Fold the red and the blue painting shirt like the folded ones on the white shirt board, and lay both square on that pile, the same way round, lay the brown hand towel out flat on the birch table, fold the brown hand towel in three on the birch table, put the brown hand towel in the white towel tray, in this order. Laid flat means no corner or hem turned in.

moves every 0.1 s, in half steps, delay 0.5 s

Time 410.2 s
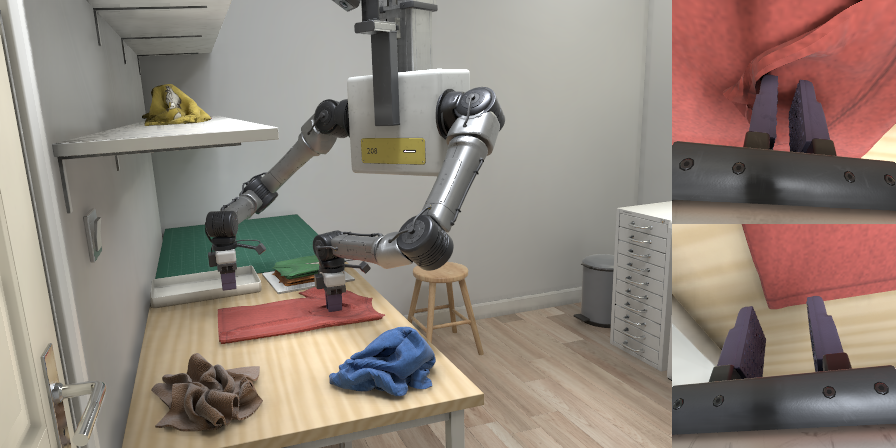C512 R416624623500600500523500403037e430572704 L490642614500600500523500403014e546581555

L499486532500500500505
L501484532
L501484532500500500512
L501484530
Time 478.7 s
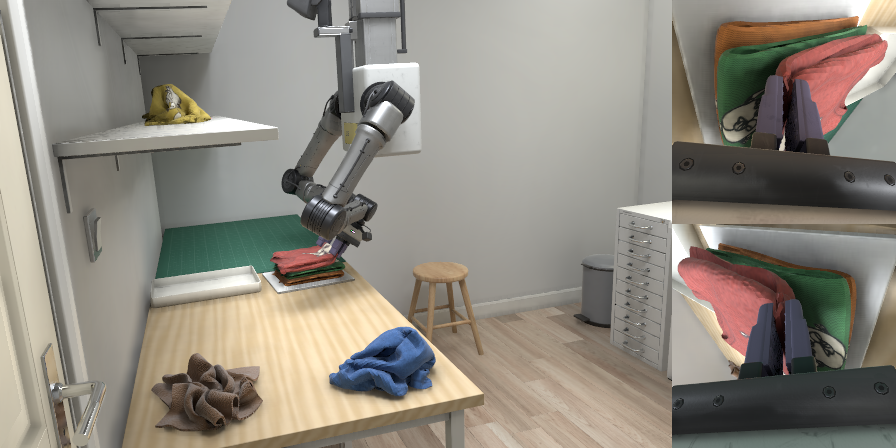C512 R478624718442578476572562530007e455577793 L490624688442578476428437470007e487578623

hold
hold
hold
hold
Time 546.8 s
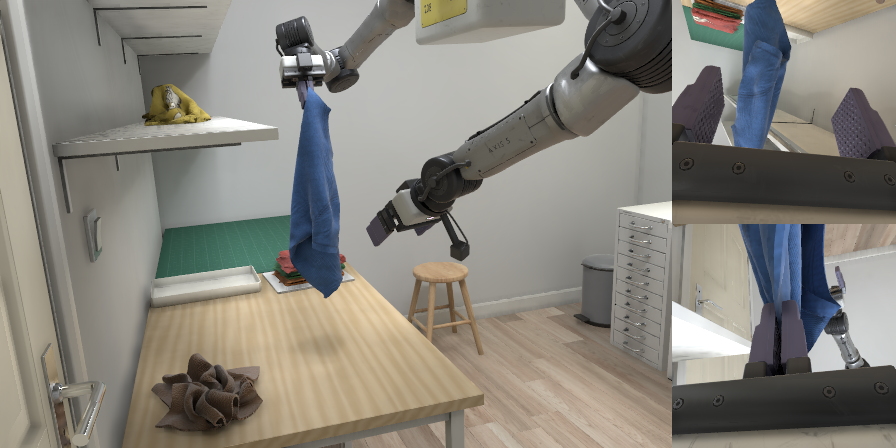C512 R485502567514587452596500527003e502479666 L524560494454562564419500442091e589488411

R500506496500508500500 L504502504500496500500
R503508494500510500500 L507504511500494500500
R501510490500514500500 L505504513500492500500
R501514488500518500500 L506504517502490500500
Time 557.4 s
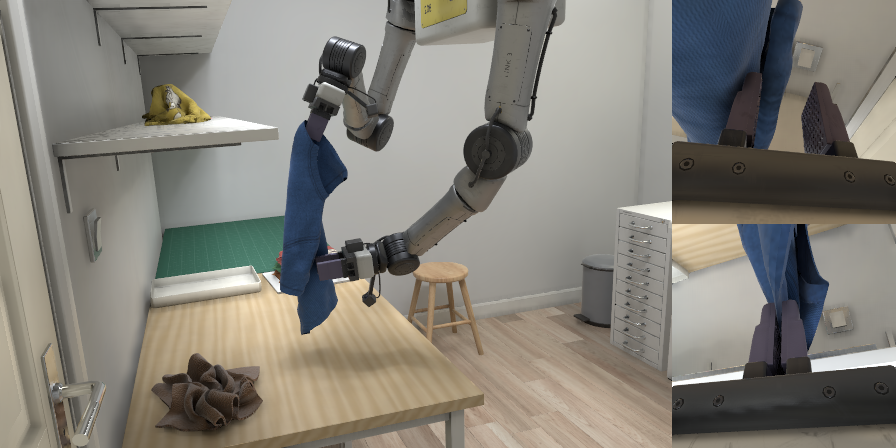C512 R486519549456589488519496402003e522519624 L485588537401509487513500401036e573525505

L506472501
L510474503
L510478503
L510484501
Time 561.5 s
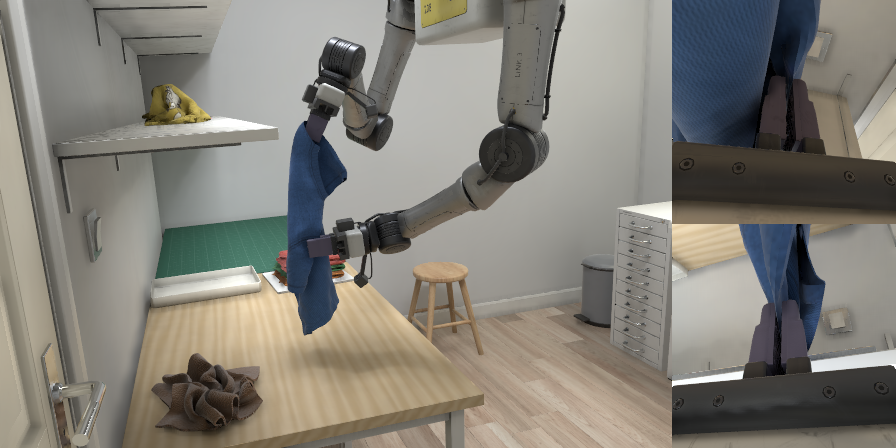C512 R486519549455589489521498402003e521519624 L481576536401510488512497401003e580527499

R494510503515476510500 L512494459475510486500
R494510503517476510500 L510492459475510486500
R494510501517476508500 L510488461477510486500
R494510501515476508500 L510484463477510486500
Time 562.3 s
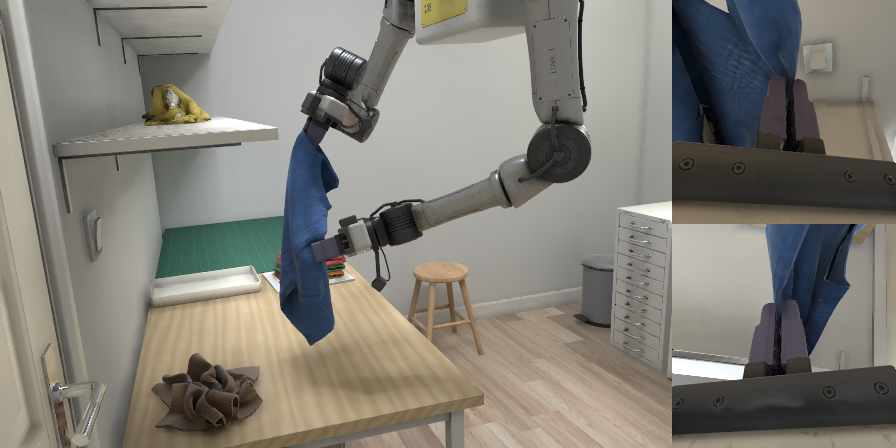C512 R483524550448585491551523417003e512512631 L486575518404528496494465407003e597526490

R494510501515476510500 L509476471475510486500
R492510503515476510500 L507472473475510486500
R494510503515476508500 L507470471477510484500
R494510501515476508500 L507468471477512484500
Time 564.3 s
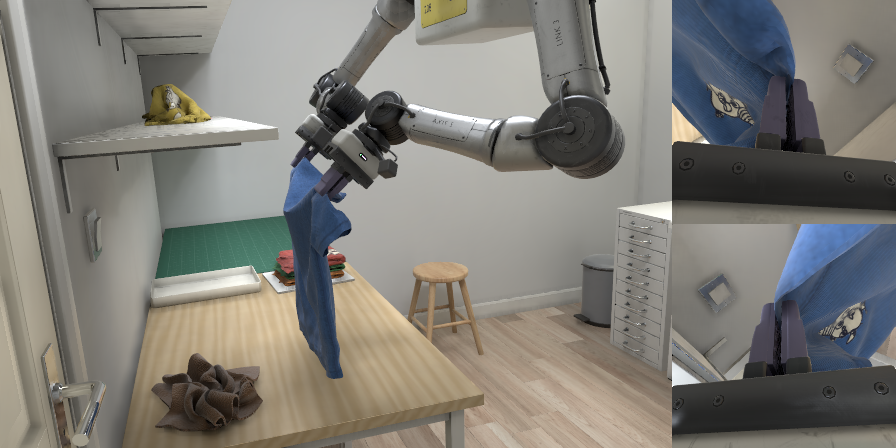C512 R476535553433572483571569511003e497497642 L492540492429569484436428474003e586518447

hold
hold
hold
hold
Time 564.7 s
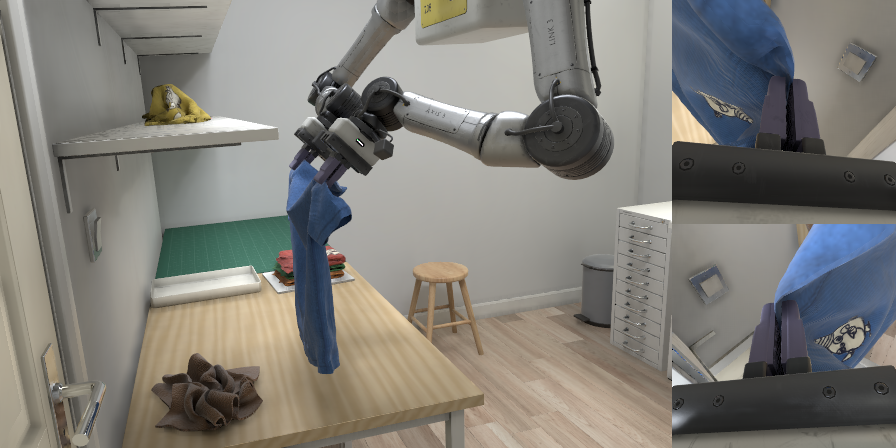C512 R475536553432571481569570518003e496496642 L492536492432571481432429481003e583518446

B500499500
B500493500
B500483500
B500471501
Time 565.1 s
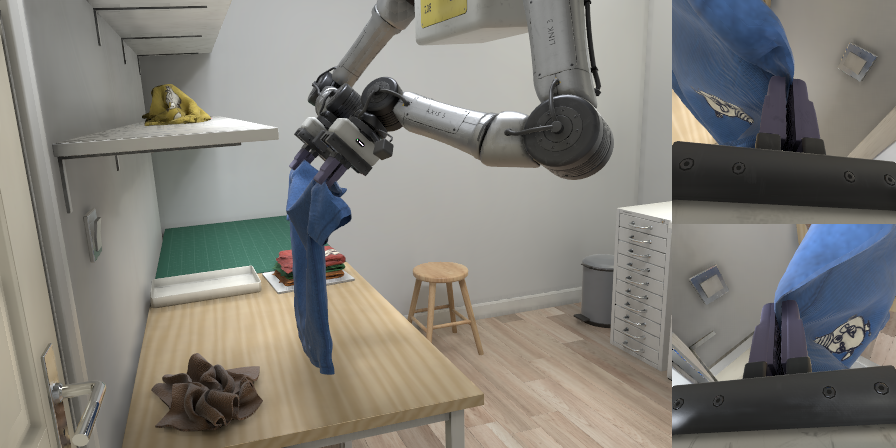C512 R475536553432571481569570518003e496496642 L492536492432571481432429481003e583518446

B500460501
B500451501
B500445501
B500440501
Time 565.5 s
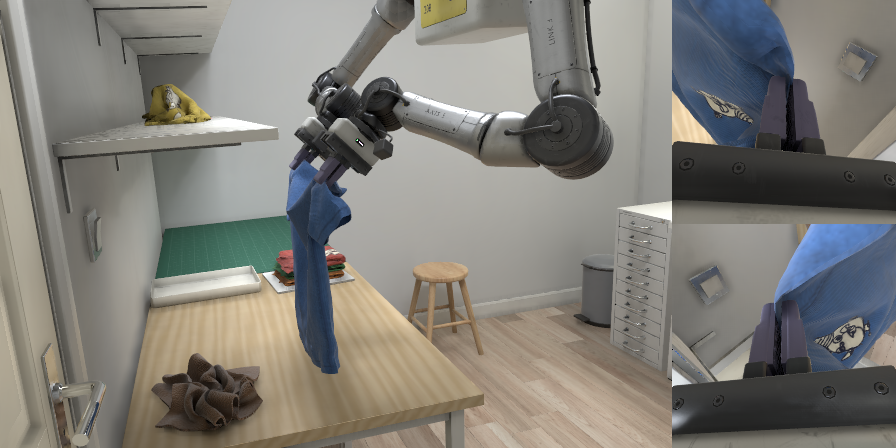C512 R475536554432571481569570518003e496496643 L492536493432571481432429481003e582518447

B500436501
B500434501
B500436501
B500440501
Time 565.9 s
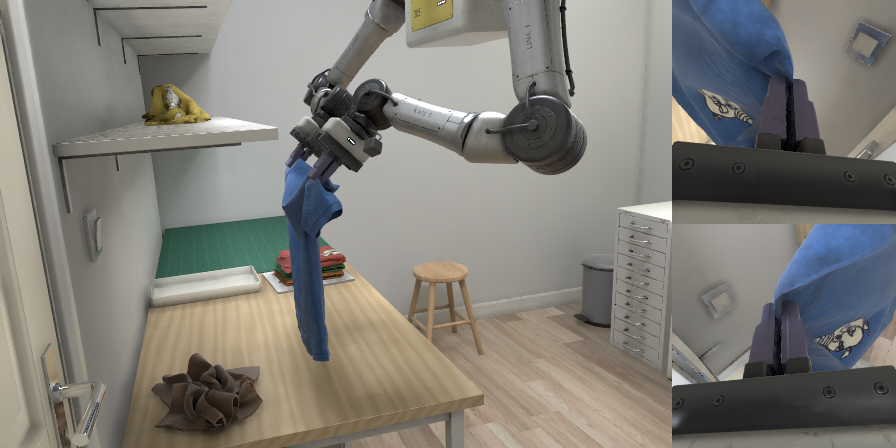C512 R471536569432571481569570518003e491496659 L488536509432571481432429481003e578518463

B500444501
B500450501
B500459501
B500470500
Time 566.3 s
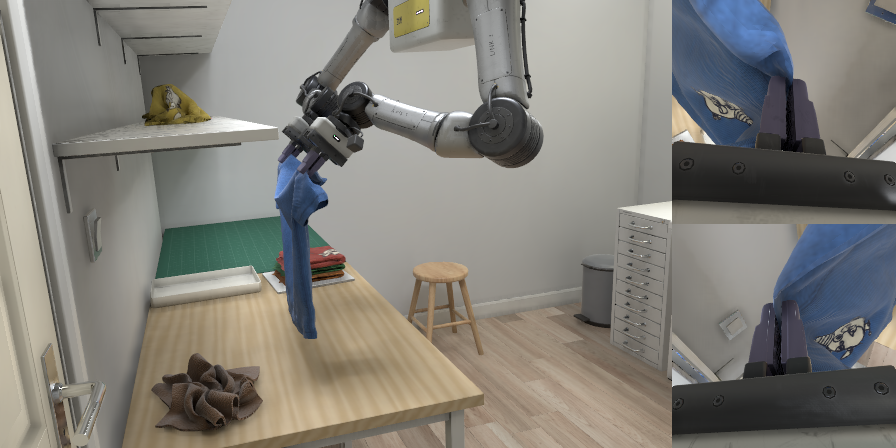C512 R463536596432571481569570519003e484496686 L481536536432571481432429481003e571518490

B500480500
B500491500
hold
hold
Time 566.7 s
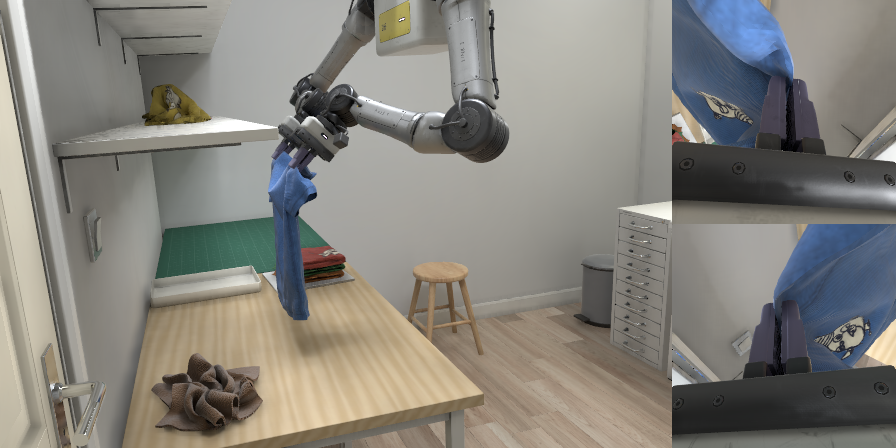C512 R457536620432571481568570519003e477496710 L474536560432571481432429480003e565518514

B500499500
hold
hold
hold
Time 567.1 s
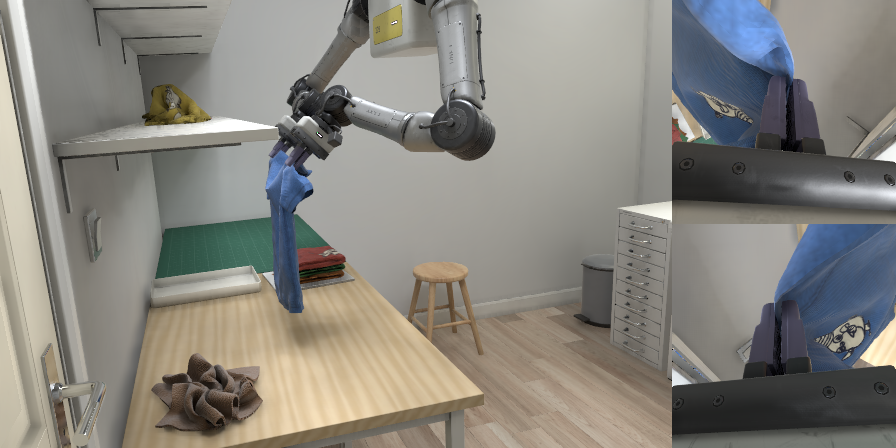C512 R454536630432571481568570519003e474496719 L471536569432571480432429480003e562518524

hold
hold
R492504499499500506500 L492508497497500506500
R484510498497500512500 L484516494497500512500
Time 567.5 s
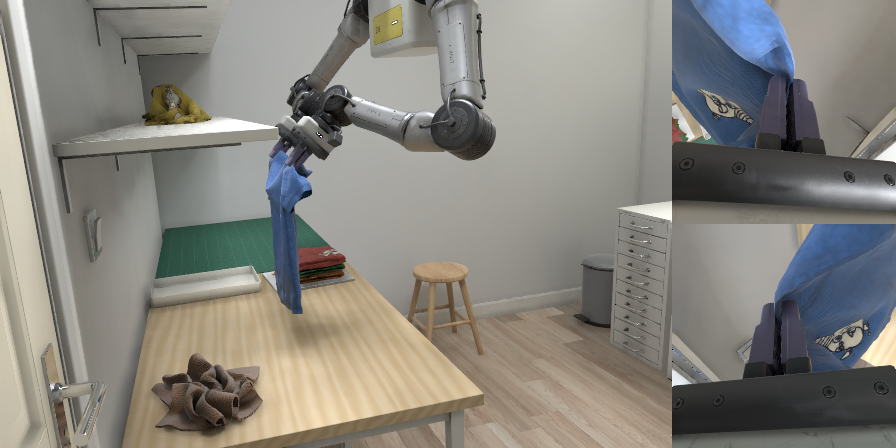C512 R454536629432571481568570519003e474496719 L471536569432571480432429480003e562518524

R474518499494500518500 L475524490494502518500
R466520499494500523500 L467528487494502522500
R456520496493500527500 L459530484493502525500
R452520493493500529500 L453530483491502529500
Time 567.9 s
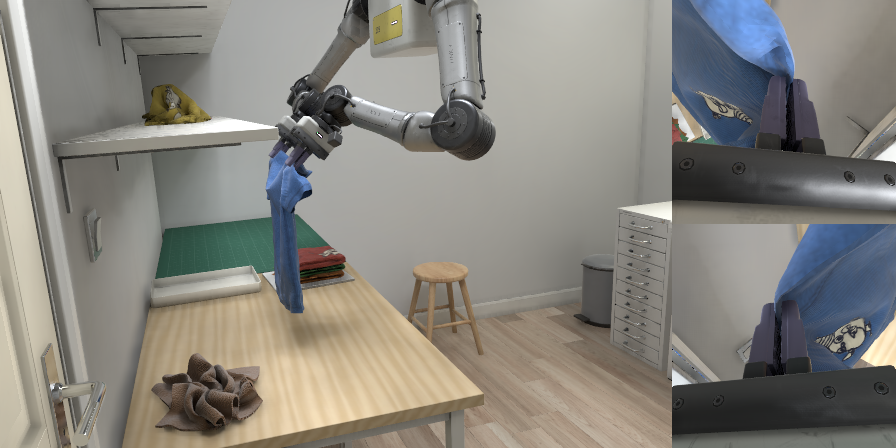C512 R454536629432571481569570519003e474496719 L471536569432571480432429480003e562518524

R451518491493500527500 L450526481491500527500
R449516491494500523500 L450522481494500523500
R445514489494500520500e490502481 L446520481494500520500
R443512488494500518500 L444518480494500518500
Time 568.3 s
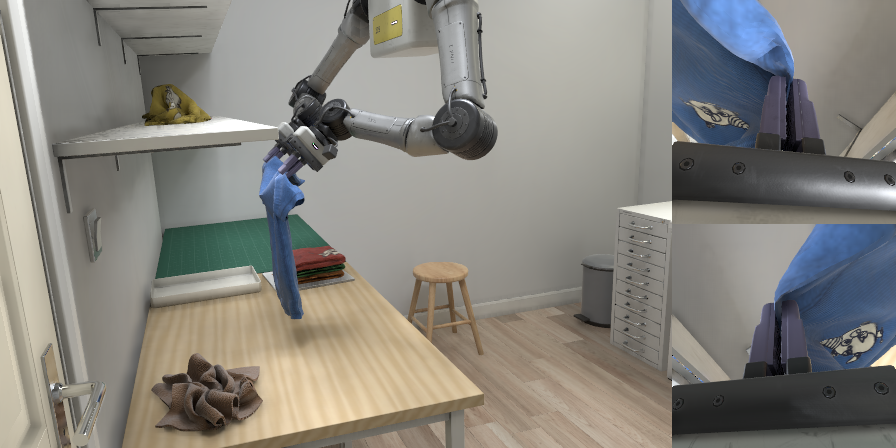C512 R448539629424561479559579516003e475497719 L466541567424561478441421483003e563518524

R439510486494500518500 L442516480494500518500
R439510486494500518500 L442514480496500518500
R443508486494500516500 L443510482496500518500e460502514
R447504487497500514500 L449506483497500514500
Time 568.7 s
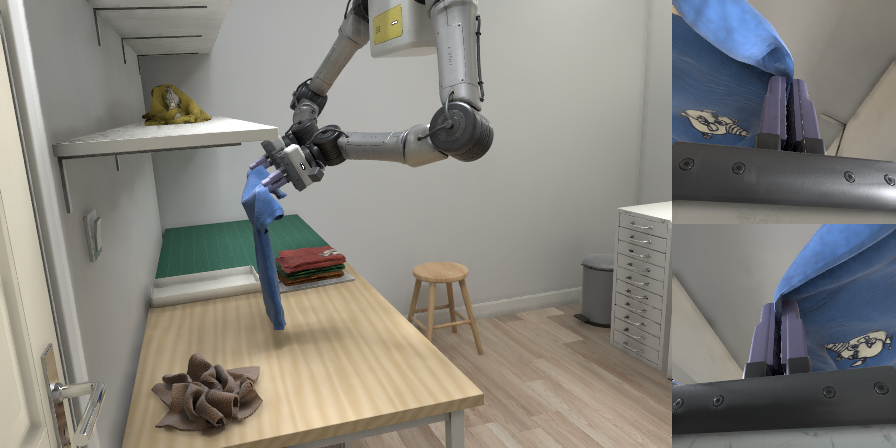C512 R437543627413543476542590512003e476499717 L455547563413543476458410489003e561519526

R459502488497500512500 L459504486497500510500
R471500491497500508500 L471502491497500508500
R484500496500500504500 L486500497
L496500500
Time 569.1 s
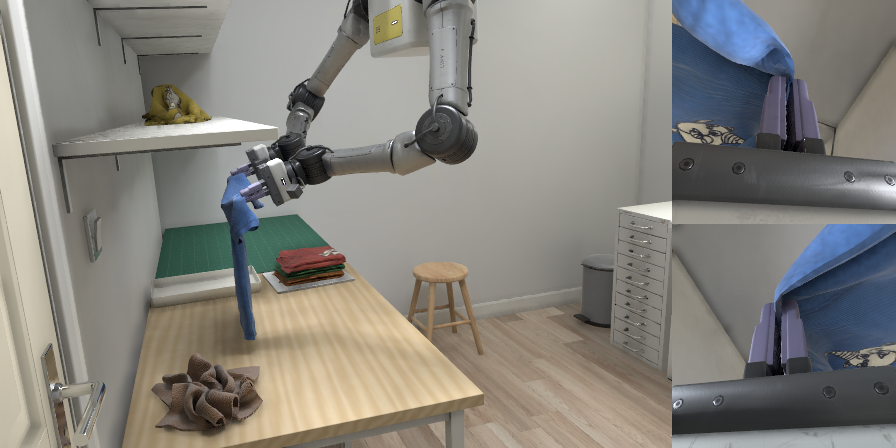C512 R424546625408530475529595508003e474500711 L442551559408530475471405492003e554520530

hold
hold
L500500500500500502500
hold
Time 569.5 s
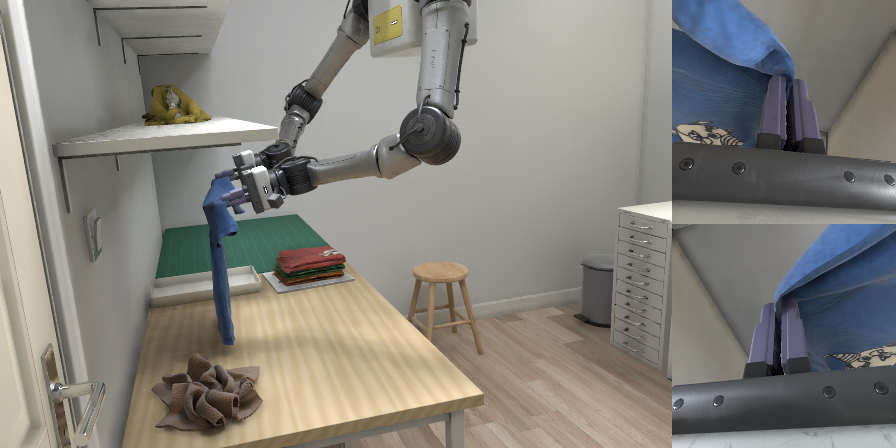C512 R415547622406521474521598506003e472501706 L433552556406522474479402494003e547520533

hold
hold
R502510502e498500498 L502512500
R506524505500500498500e501504494 L506528503500500498500
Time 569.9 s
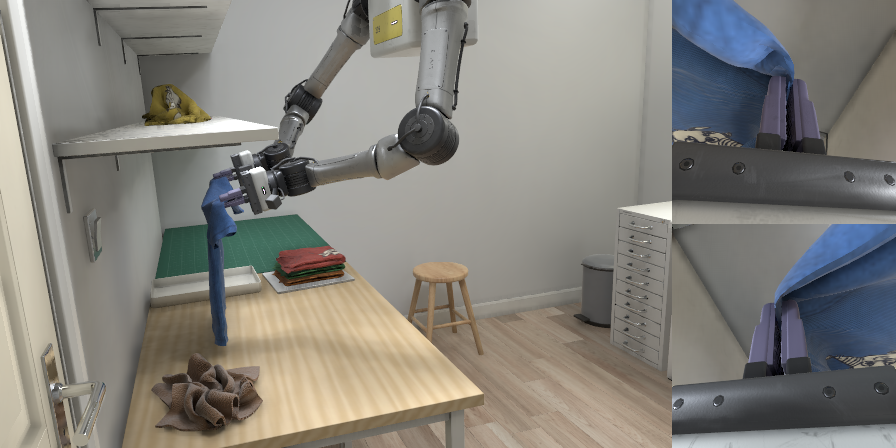C512 R414547622406521474520598506003e472501706 L432552556406521474479402494003e547520533

R512536505500500496500e507510493 L512544505500500496500
R518548506501500494500 L516556506503500494500
R525556508501500494500 L523562506503500494500
R533560509503500494500 L529562509501500494500
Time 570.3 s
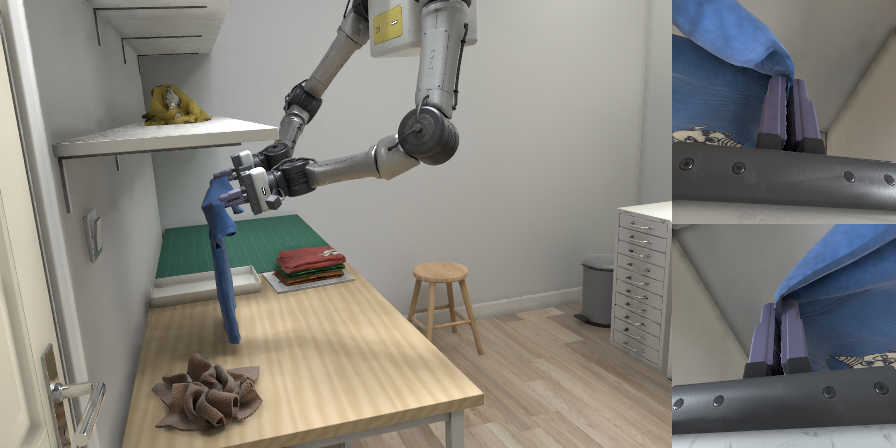C512 R414547622406521474520598506003e472501706 L433552556406521474480402495003e547520533

R541560510503500492500 L537562512501500494500
R545560512501500492500 L541560512503500492500
R551560515501500494500e525518494 L547558513503500492500
R557560514503500494500 L549556515503500494500
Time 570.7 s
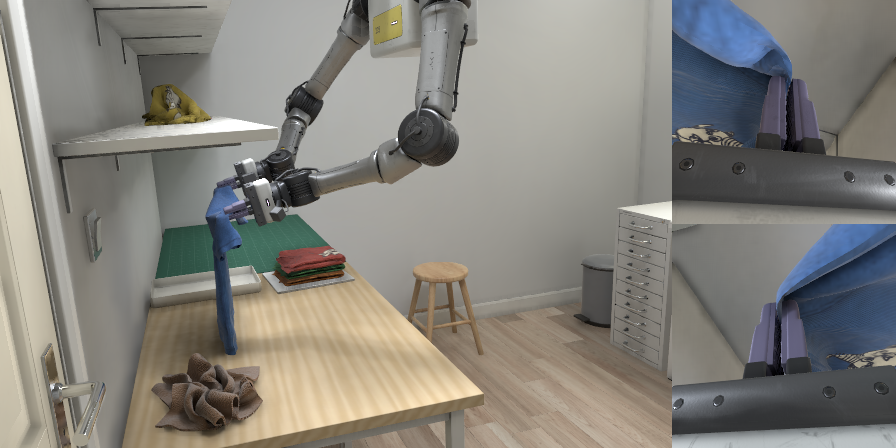C512 R416554623406524474523597506003e473503705 L435561556406523474477403494003e547521536

R559558516503500492500 L551554515501500494500
R561558518503500492500 L555552515501500492500
R561556518503500494500 L555550515503500492500
R559552516503500494500 L553548513503500492500
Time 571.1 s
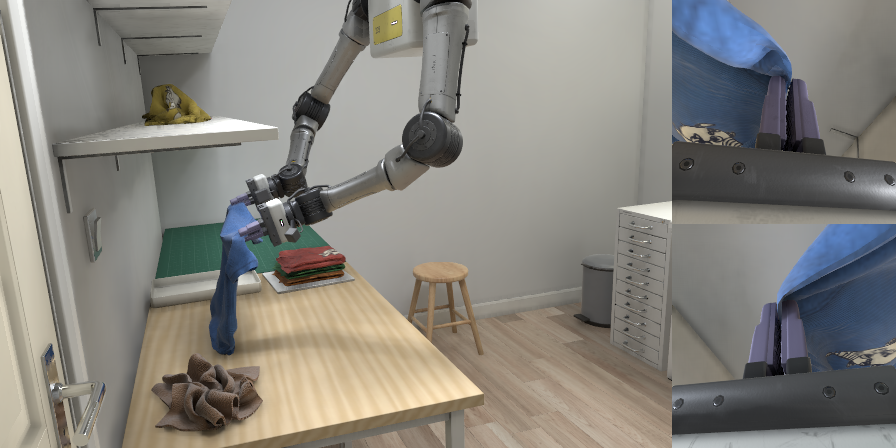C512 R425568625408529474528596507003e479508703 L442574559408528475473404492003e550523539

R559550516501500492500 L551546515503500492500
R559550516501500490500e527514495 L553546515503500492500
R561550518503500488500e525514494 L555544515503500490500
R561550516503500488500e529514495 L555544515503500488500
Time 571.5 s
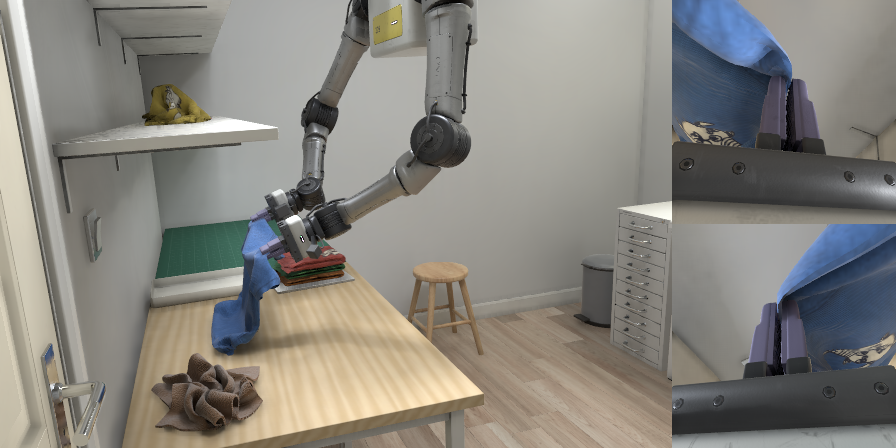C512 R438581629409534475533594509003e486512703 L454586562409533475468406491003e555524542

R563548516503500490500 L557542516501500488500
R563546518503500490500 L559538518503500490500
R565542518503500488500 L561538518503500490500
R567540519503500488500 L561534518503500490500
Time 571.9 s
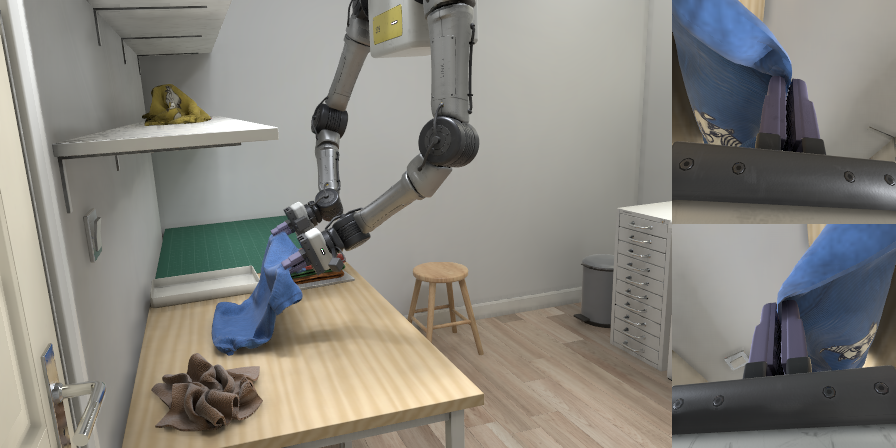C512 R451592633411539475538592510003e493516702 L466597565411539476462408489003e560525545

R567536519505500488500 L561530518503500488500
R569534519505500488500 L565528516503500488500
R570532519503500488500e528508501 L567524519503500486500
R570528521503500486500e526506503 L567522519503500486500
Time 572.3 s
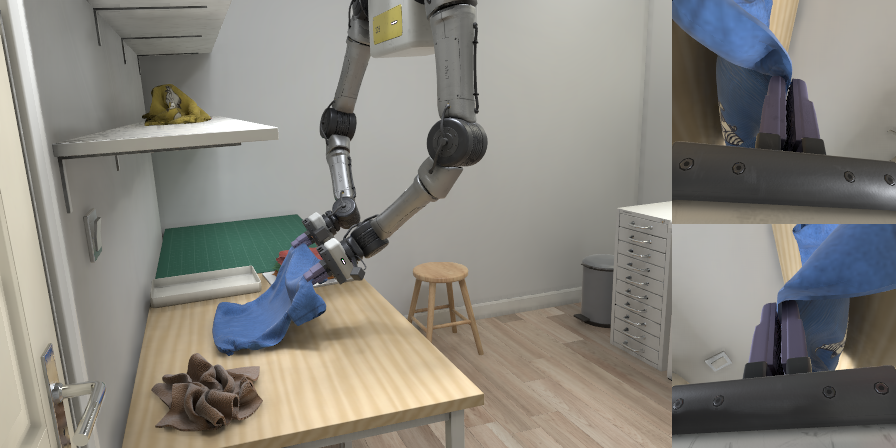C512 R465603636415546476545589512003e500519700 L478606569415547477455412487003e565526548

R567524519503500486500e528504505 L563518518503500488500
R561520516503500488500e526504505 L557514518503500490500
R547514513503500492500 L545510512503500492500
R533508509503500494500 L531508507503500494500
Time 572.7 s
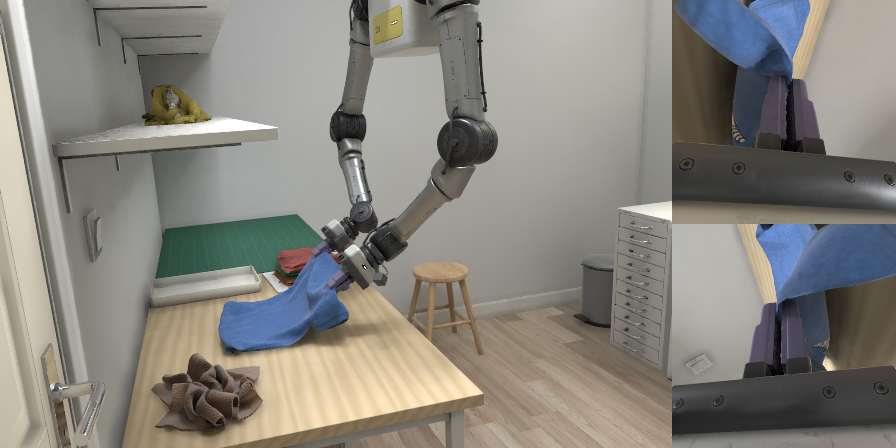C512 R479611640419554478552584514003e508522700 L492613572419554478448416486003e571526550

R516504504 L516504504500500496500
hold
hold
hold
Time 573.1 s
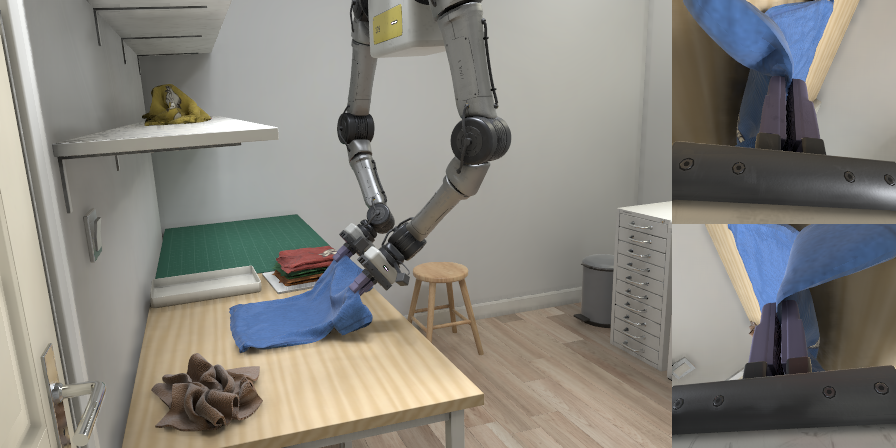C512 R494616644425562479560578516003e514523701 L506617576424562479441421484003e578525551

hold
hold
hold
hold
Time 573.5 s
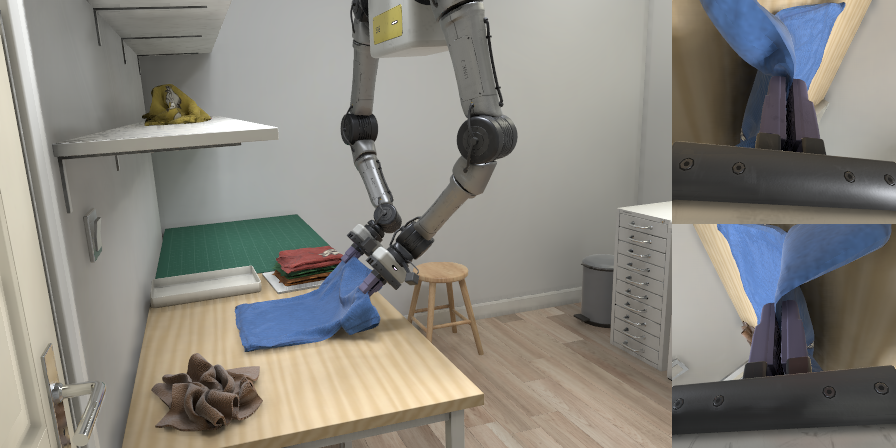C512 R499618645426564480562577517003e516523701 L511618578426564479438423483003e581524551

R508504503500500498500 L508502505500500498500
R516506506 L515506508502500496500
R522512504500500496500 L521510510503500494500
R520516502501500494500 L521514510503500494500
R508522497503500494500 L509522511503500494500
R499528492503500494500 L495528510501500494500
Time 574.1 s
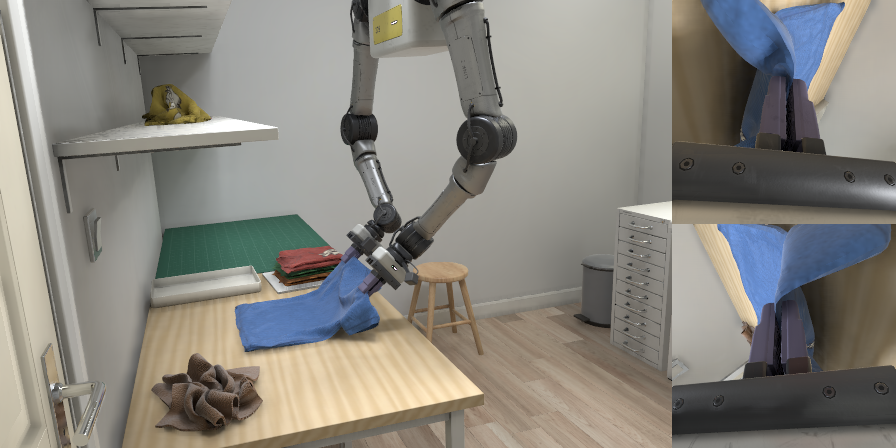C512 R499618645426564480562577517003e516523701 L510618577426564479438423483003e581524551

R491534485501500494500 L483534508501500494500
R488536483503500494500 L481538506503500492500
R488536483503500492500 L481538506503500492500
R487538485503500492500 L481538506501500492500
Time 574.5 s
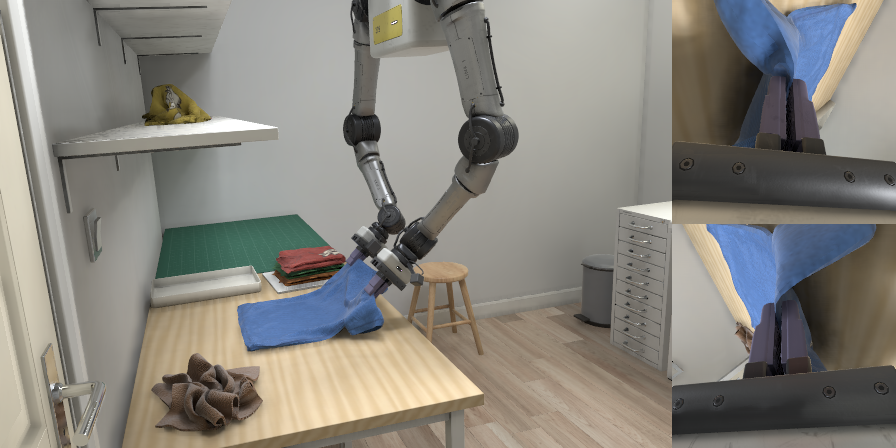C512 R503621646428567480564575517003e518524701 L515621580428567481436426482003e582524552

R487540487503500492500 L479538506503500492500
R487538485501500490500 L481538506503500492500
R493530491501500490500 L490532501503500490500
R502522504503500492500 L502524500501500490500
